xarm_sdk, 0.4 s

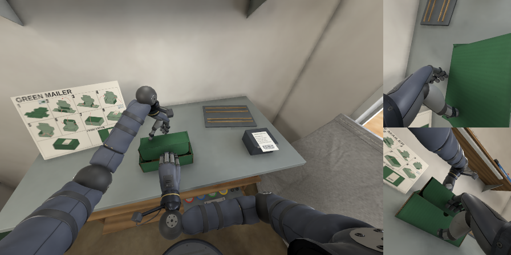R 443 43 910, 79 -1 -61, 61 0 79, 59, tips 15 10 125, 21 83 125, 4 85 125, -12 85 122, -28 87 109. L 596 70 933, -26 33 -91, -69 59 41, 85, tips 12 6 123, 21 -94 125, 4 -94 125, -13 -95 121, -27 -95 107. Base. Camera 130 -13 1426, 70 -11 -70, -16 -99 0
right.set_servo_cartesian([443.3, 42.9, 910.3, 127.9, 0.1, 89.5])
right.set_gripper_position(526)
right.move_thumb(15.1, 9.6, 124.7)
right.move_index(21.3, 83.3, 124.8)
right.move_middle(4.1, 84.6, 125.3)
right.move_ring(-12.3, 84.9, 121.7)
right.move_little(-27.5, 87.1, 109.2)
left.set_servo_cartesian([595.7, 69.9, 932.6, 155.4, 4.4, -132.9])
left.set_gripper_position(753)
left.move_thumb(12.1, 5.9, 123.3)
left.move_index(20.9, -94.4, 125.4)
left.move_middle(3.8, -93.8, 125.2)
left.move_ring(-13.0, -94.9, 121.3)
left.move_little(-27.4, -94.9, 107.0)
base.move(0.0, 0.0, 0.0)

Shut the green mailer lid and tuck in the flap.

right.set_servo_cartesian([407.1, 43.9, 951.2, 128.0, 0.0, 89.5])
right.set_gripper_position(535)
right.move_thumb(15.2, 9.5, 124.7)
right.move_index(20.9, 84.2, 125.4)
right.move_middle(4.1, 84.4, 125.3)
right.move_ring(-12.3, 84.5, 121.7)
right.move_little(-27.5, 87.0, 109.2)
left.set_servo_cartesian([590.2, 71.3, 918.2, 169.1, 3.5, -130.0])
left.set_gripper_position(600)
left.move_thumb(18.9, -2.6, 124.4)
left.move_index(20.8, -94.6, 125.3)
left.move_middle(3.8, -94.0, 125.1)
left.move_ring(-13.0, -95.2, 121.3)
left.move_little(-27.7, -96.0, 106.3)
